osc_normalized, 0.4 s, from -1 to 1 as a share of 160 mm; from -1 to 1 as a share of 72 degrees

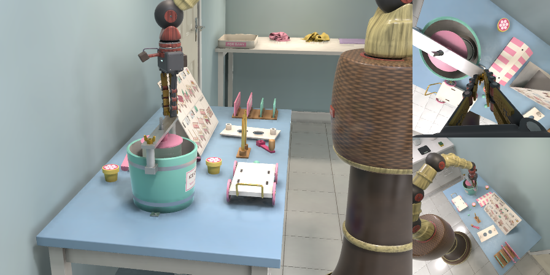R 715 167 242, 0 0 -100, 44 -90 0, 14. Base. Camera 543 1639 662, 4 -94 -33, -100 -5 0

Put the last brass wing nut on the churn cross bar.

[-0.006, -0.002, -0.020, -0.002, 0.000, 0.016, 0.42, 0.000, 0.000, 0.000]
